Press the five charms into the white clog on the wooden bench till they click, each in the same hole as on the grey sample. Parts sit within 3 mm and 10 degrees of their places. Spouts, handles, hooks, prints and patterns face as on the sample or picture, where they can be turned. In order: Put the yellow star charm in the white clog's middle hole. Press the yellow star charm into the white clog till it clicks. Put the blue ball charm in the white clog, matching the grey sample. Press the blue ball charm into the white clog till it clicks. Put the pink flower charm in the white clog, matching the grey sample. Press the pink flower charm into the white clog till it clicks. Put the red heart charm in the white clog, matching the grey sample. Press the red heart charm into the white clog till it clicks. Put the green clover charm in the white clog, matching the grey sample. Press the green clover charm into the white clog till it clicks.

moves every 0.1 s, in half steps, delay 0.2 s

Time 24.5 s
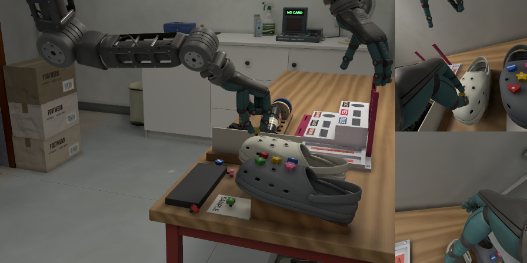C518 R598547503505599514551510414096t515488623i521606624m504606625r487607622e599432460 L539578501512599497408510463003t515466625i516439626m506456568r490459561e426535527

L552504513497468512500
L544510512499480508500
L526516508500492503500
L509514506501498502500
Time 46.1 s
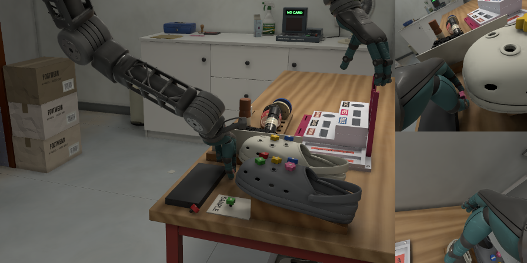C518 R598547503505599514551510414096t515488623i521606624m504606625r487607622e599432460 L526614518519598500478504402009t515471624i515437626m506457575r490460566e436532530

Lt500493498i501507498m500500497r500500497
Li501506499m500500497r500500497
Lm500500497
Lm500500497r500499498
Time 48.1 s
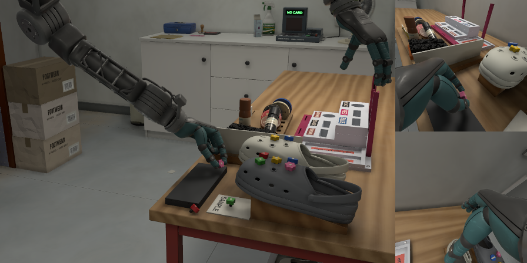C518 R598547503505599514551510414096t515488623i521606624m504606625r487607622e599432460 L517606516546577456435496424009t515471624i516438626m507455567r490458559e407522544

L484514495492514479500
L485520496495510486500
L492522499
L500512503500500497500
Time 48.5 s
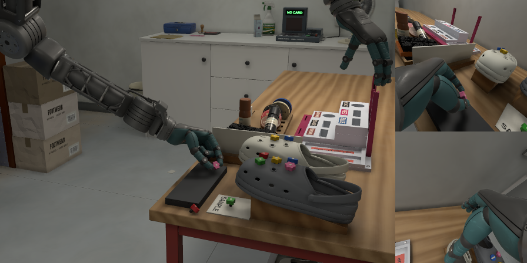C518 R598547503505599514551510414096t515488623i521606624m504606625r487607622e599432460 L514608515552565444426502433009t515471624i516438626m507455567r490458559e396528530

hold
hold
hold
Lt500494499
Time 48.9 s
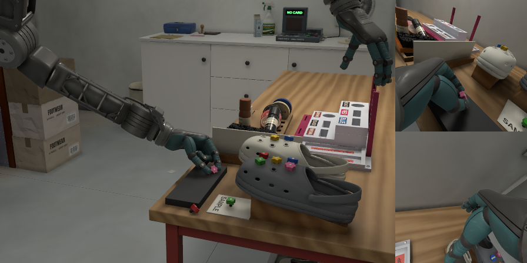C518 R598547503505599514551510414096t515488623i521606624m504606625r487607622e599432460 L513610515552564443425503434009t516471624i516438626m507455567r490458559e395532521

Lt500497499i500502499
Lt500501500i500499500
Lt500503500i500497500
Lt500505500i500496500
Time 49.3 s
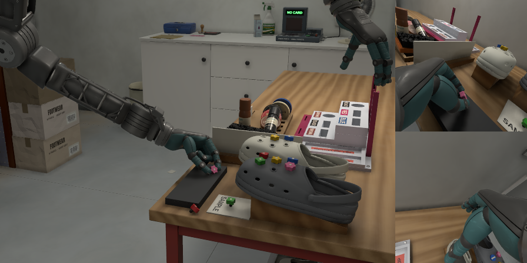C518 R598547503505599514551510414096t515488623i521606624m504606625r487607622e599432460 L513610515553564444425503434010t516472624i515438626m507455567r490458559e395532521

Lt500506500i500492500m500500502r500501502
Lt500502500i500494500r500501505
Li500497500m500500502r500501505
Lm500500502r500500504
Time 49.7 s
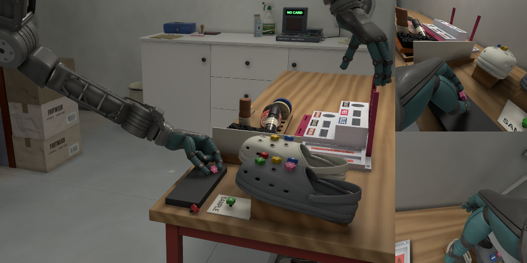C518 R598547503505599514551510414096t515488623i521606624m504606625r487607622e599432460 L513610515553564444425503434019t515477624i516431626m507455568r490459560e395532521

Lm500500502r500500503
Lm500500502
L502492499501500502500m500500502
L503482498505500504500m500500502
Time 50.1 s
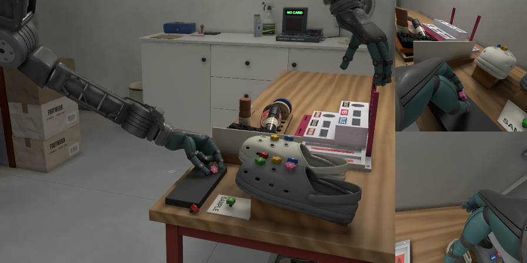C518 R598547503505599514551510414096t515488623i521606624m504606625r487607622e599432460 L513610515553564444425503434019t516476624i516430626m507456570r490460565e395532521

L504478499512500509500
L503484498519500516500m500500502e530452597
L503488498526500521500e545450594
L502492493528500524500m500501501e553456578
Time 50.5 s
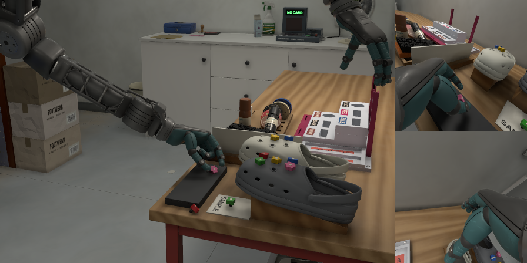C518 R598547503505599514551510414096t515488623i521606624m504606625r487607622e599432460 L514607515549571449425504434019t516476624i516430626m507456573r490460566e398526535

L504492495529500526500
L504492495530500527500
L505492494530500527500
L506490491530500527500
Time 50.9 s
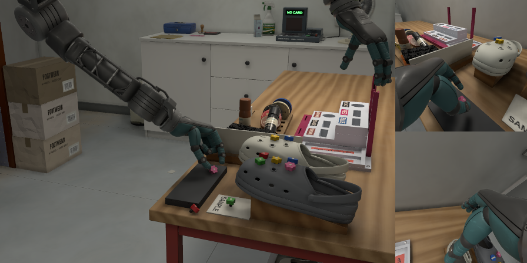C518 R598547503505599514551510414096t515488623i521606624m504606625r487607622e599432460 L514606515538585463425505434018t516476624i516430626m507456574r490460566e405520546

L506490491530502527500e558494514
L505492494533502528500e560498507
L506492495533500528500e562504499
L507492492530498527500e560510490
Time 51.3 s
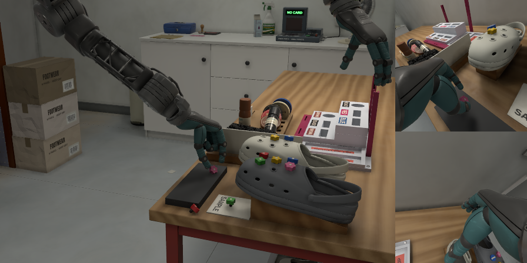C518 R598547503505599514551510414096t515488623i521606624m504606625r487607622e599432460 L515604514519597485424505436018t516476624i516430626m507457574r490460566e419517551

L507492492530500527500e560510487
L507494492532500526500e561512482
L507496492532500526500
L507496492530500527500
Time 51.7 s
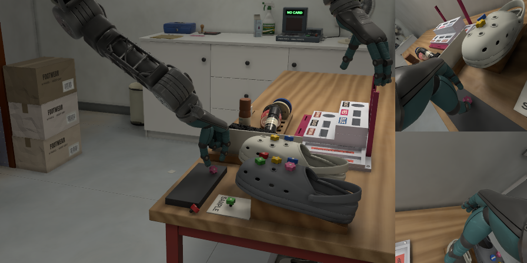C518 R598547503505599514551510414096t515488623i521606624m504606625r487607622e599432460 L515603514502600504423505436018t516476624i516430626m507457574r490460566e428519549

L505498494529500526500
L504504495520500517500
L502512496513500510500
hold
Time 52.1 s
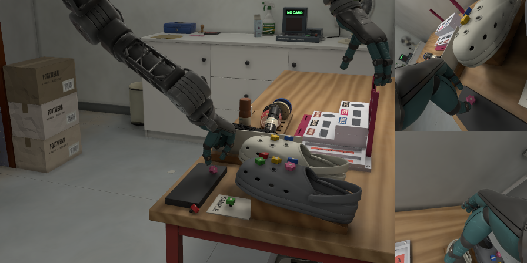C518 R598547503505599514551510414096t515488623i521606624m504606625r487607622e599432460 L516602513485596525422504437018t516476624i516430626m507457574r490460566e440521544

hold
hold
L497514502499498498500
L494526502e501504494
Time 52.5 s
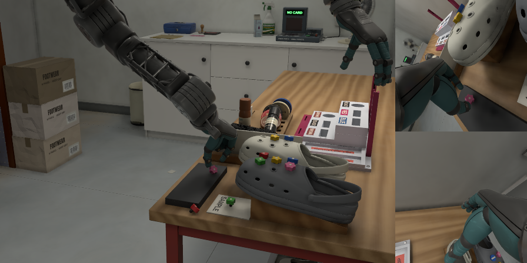C518 R598547503505599514551510414096t515488623i521606624m504606625r487607622e599432460 L516604513482594528422504437018t516476624i516430626m507457574r490460566e443523541

L492530503
L498522504
L500512503
L500504500
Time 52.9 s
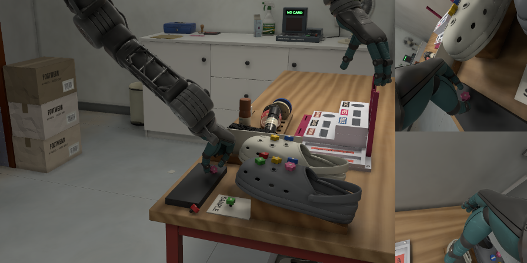C518 R598547503505599514551510414096t515488623i521606624m504606625r487607622e599432460 L515608513483594528423504437018t516476624i516430626m507457574r490460566e443523540

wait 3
Lt499495500i499506500
hold
Lt500495500i500507500
Lt500495500i501507500
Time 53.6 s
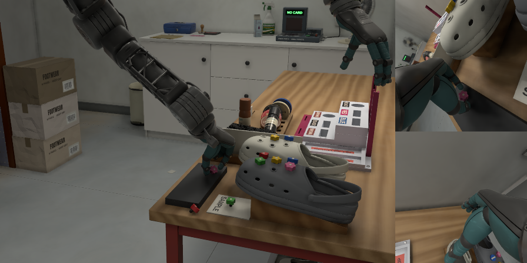C518 R598547503505599514551510414096t515488623i521606624m504606625r487607622e599432460 L515609513483595528423505437016t515475624i515431626m507457574r490460566e443524540

Li501507500
Lt501497499i501505498
Lt501494498i501507497m500500497r500500497
hold
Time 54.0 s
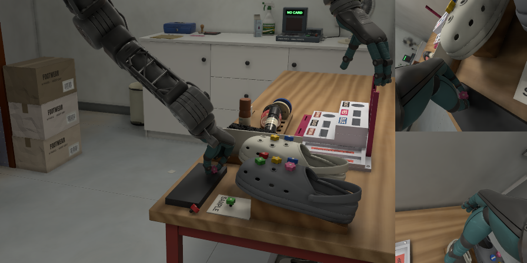C518 R598547503505599514551510414096t515488623i521606624m504606625r487607622e599432460 L515609513483595528423505437009t515471625i515438627m507457574r490460566e443524540

Lt500491498i501508498m500500497r500500497
Lm500500497r500500497
hold
Lm500500497r500499497
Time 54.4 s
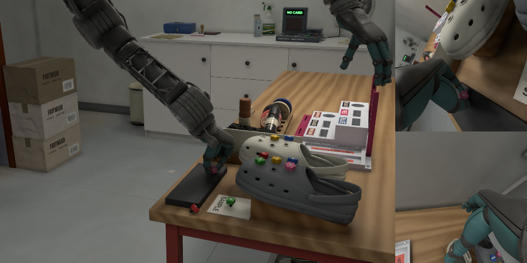C518 R598547503505599514551510414096t515488623i521606624m504606625r487607622e599432460 L515609513483595528423505437009t515471624i515439625m507456571r490460563e443524540

L500494500
L502482499
L505458496496500498500
L507432492492500493500e487480530
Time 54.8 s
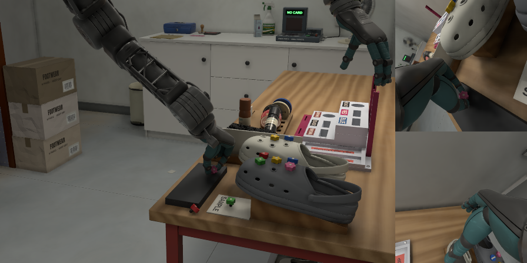C518 R598547503505599514551510414096t515488623i521606624m504606625r487607622e599432460 L515609513483595528423504437009t515471624i515439626m507456568r490459559e443524540

L513414488486502485500e481472539
L524406482480504477500e477470540
L543410478474506472500e481474532
L562424473473506470500e496482518
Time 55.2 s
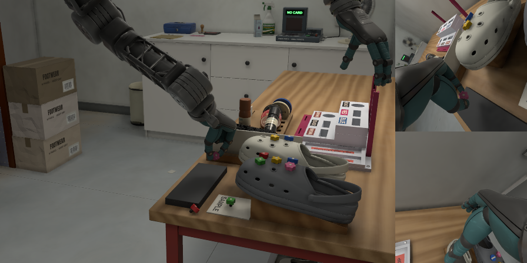C518 R598547503505599514551510414096t515488623i521606624m504606625r487607622e599432460 L516597512488597523423505437009t515471624i515439626m507456567r490459559e441520545

L579442469476506471500e511492504
L588456464476506471500e521500494
L593468464475506469500e523506488
L594474465475506469500e525508484
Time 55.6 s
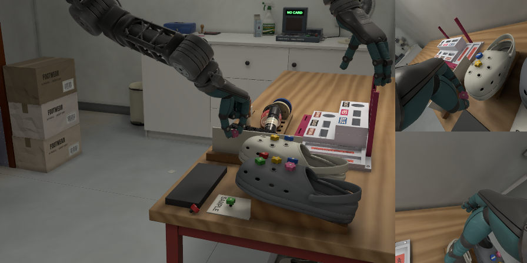C518 R598547503505599514551510414096t515488623i521606624m504606625r487607622e599432460 L529581506508600506422510439009t515471624i515439626m507456567r490459559e439516549

L588488471477506472500e524510479
L577510480483504478500e524514475
L553530491489502486500
L524536499t502492498m500500499
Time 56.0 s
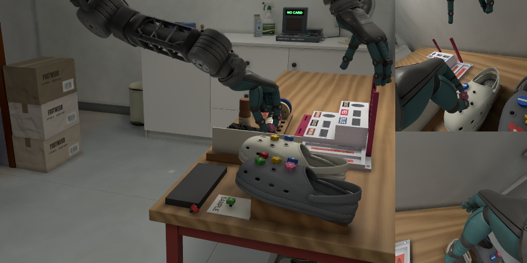C518 R598547503505599514551510414096t515488623i521606624m504606625r487607622e599432460 L550576498529595486422516440009t515471624i515439626m507456567r490459559e446518544

L505528506
hold
hold
hold
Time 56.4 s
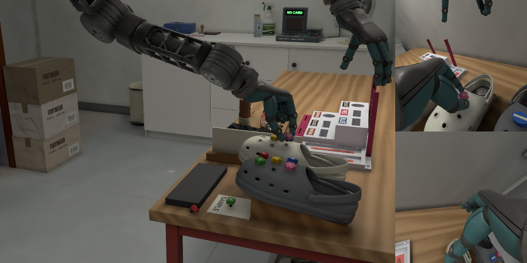C518 R598547503505599514551510414096t515488623i521606624m504606625r487607622e599432460 L555581497533593483422517440009t516471624i515439626m507456567r490459559e447520542

L500504500503504500500
L501506502506506501500
L501506502
L501506502
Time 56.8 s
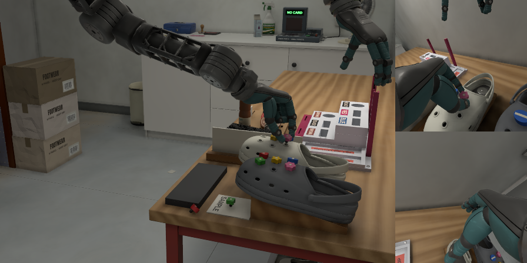C518 R598547503505599514551510414096t515488623i521606624m504606625r487607622e599432460 L555582497533593483421517441009t516471624i515439626m507456566r490459559e447520542

L500508500501500502500
L498508501
L498506501
L500506503
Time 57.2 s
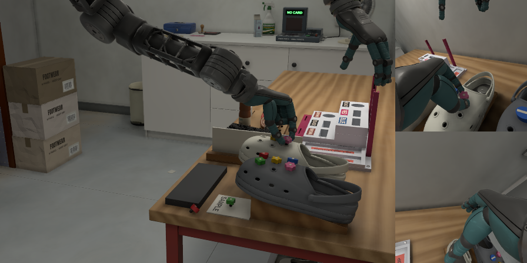C518 R598547503505599514551510414096t515488623i521606624m504606625r487607622e599432460 L555583498532593485420518442009t516471624i515439626m507456566r490459559e447520542

hold
Lt499492498
L500500500t499494499i501506499
Lm499500501
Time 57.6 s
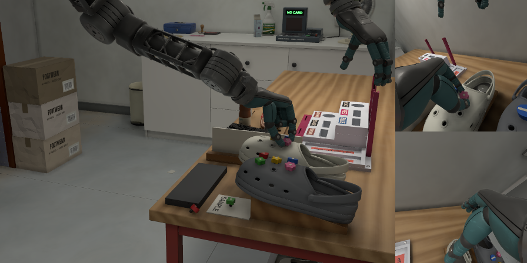C518 R598547503505599514551510414096t515488623i521606624m504606625r487607622e599432460 L555584498532594485420518442008t516471624i515439626m507456566r490459559e447521542

Lr500500501
Lt500497499i500503499m500500501
Lt501500500i500500499m501500499r500500499
Lt500502500i499498500r500500499
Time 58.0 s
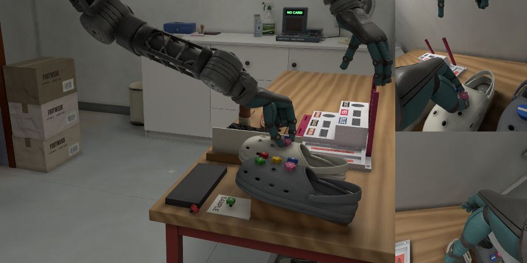C518 R598547503505599514551510414096t515488623i521606624m504606625r487607622e599432460 L555585498532594485420518442009t515471625i516438626m506456567r490459559e447521541

Lt500504500i499496500
Lt500508500i500490500m500500502r500500502
Lt500505499i500492499m499500505r500501504
Lt500502500i500496500r500501505
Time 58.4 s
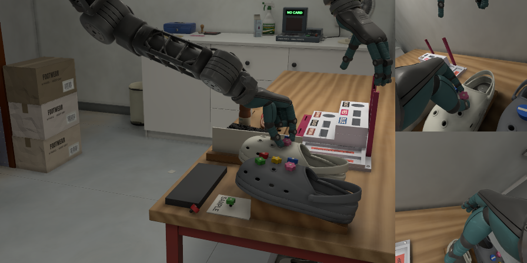C518 R598547503505599514551510414096t515488623i521606624m504606625r487607622e599432460 L555585498532594485420518442014t515474625i515435626m507456566r490459559e447521541

Lt500499500m499500505r500501504
Li500501500m500500502r500500503
Lm500500502
L499496498m500500502
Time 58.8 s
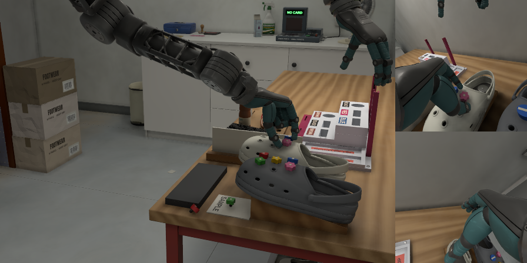C518 R598547503505599514551510414096t515488623i521606624m504606625r487607622e599432460 L555584498532594485420518442020t515478625i515428626m506457572r490460564e447521541

L499486496
L497480492505500504500e511492504
L492482486513498510500e524492499
L487490480516496515500e530496490
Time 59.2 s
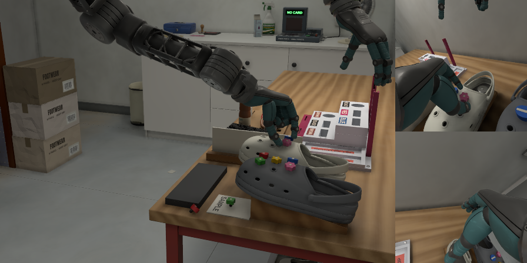C518 R598547503505599514551510414096t515488623i521606624m504606625r487607622e599432460 L555583498532594485420518442019t515477625i515429626m506457574r490460566e447521542

L487496480516496515500
L488502484516496515500
L489504486518496514500
L489504486515498514500
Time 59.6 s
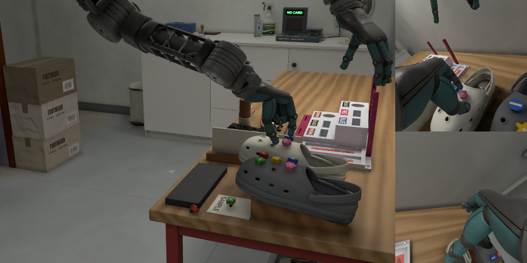C518 R598547503505599514551510414096t515488623i521606624m504606625r487607622e599432460 L552581494523597496420517443019t515477625i515429626m506457574r490460566e452520540

L491506492512498509500
L494514499506498505500
L496522505
L498528507
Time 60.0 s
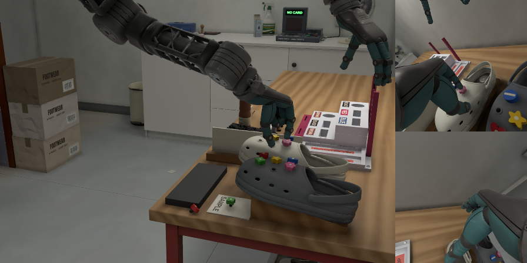C518 R598547503505599514551510414096t515488623i521606624m504606625r487607622e599432460 L550582493516599506420516443019t515477625i515429626m506457574r490460566e456520537

L496538511e499502498
L494542509i500497501
L492542506
L488528501i500493503
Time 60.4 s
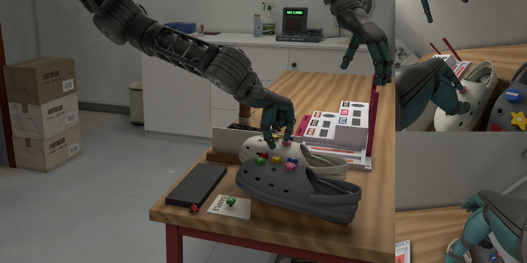C518 R598547503505599514551510414096t515488623i521606624m504606625r487607622e599432460 L551584494518598508420519443017t515477625i515434623m506457574r490460566e456520536

L488506494i500491504
L493488490i500492503
L498476491i500494502
L502474493i500498500
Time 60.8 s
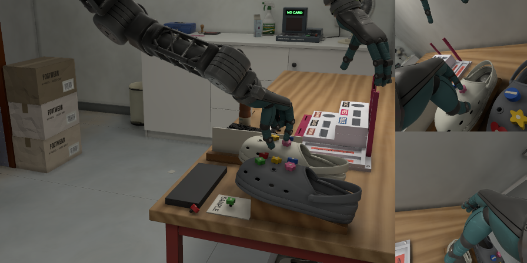C518 R598547503505599514551510414096t515488623i521606624m504606625r487607622e599432460 L550583493516598508420517442020t515477625i515428626m506457574r490460566e456521536

L500484497i500503499
hold
hold
hold
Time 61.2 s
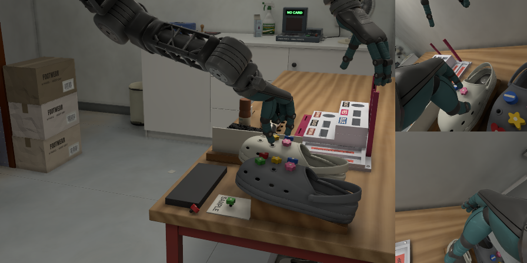C518 R598547503505599514551510414096t515488623i521606624m504606625r487607622e599432460 L550580492515599507420516442020t515477625i515427626m506457574r490460566e457520537

L499486496t500497499i500504499e506492505
L496474491t500494499i500507499m500500497r500500498
L473474478499496498500t500498500i500502500m500499500r500501500
L446488468498488497500t500496499i500504499m500500498r500500498
L428510464496478495500t500502500i500498500m500500502r500500501
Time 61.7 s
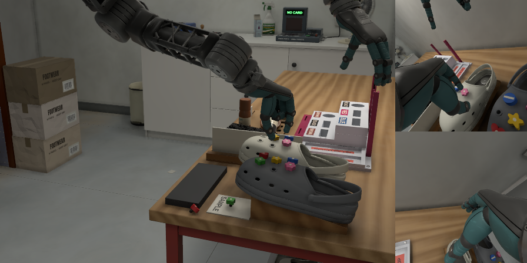C518 R598547503505599514551510414096t515488623i521606624m504606625r487607622e599432460 L550577491515599507420516442015t515475624i516432625m506457574r490459565e457519537

L427528469495468494500e466538471
L430540473494462492500r500500502e465540463
L431542474494460489500e462540459
L432542476493462490500e451544451
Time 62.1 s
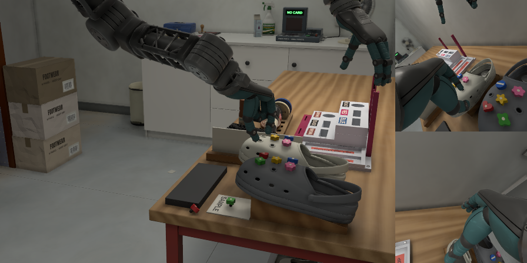C518 R598547503505599514551510414096t515488623i521606624m504606625r487607622e599432460 L536579484518598506432517429015t515475624i516432625m506457574r490460565e450527532

L434542475493462490500e435550439
L434542475491462492500e421552427
L432542473491462492500e413546417
L434542475490462490500e413536417
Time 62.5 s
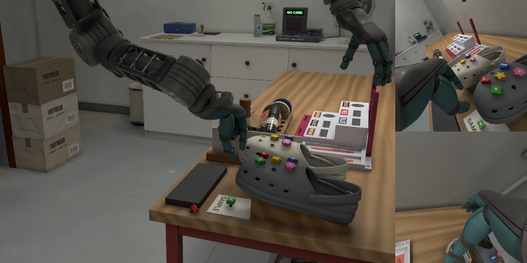C518 R598547503505599514551510414096t515488623i521606624m504606625r487607622e599432460 L522587480523597507455517412016t515475624i516431625m506457574r490460566e437536520

L434542475492462489500e415528416
L432542476490462490500e417518415
L431542474490464490500e428508427
L431546474490466490500e446502448
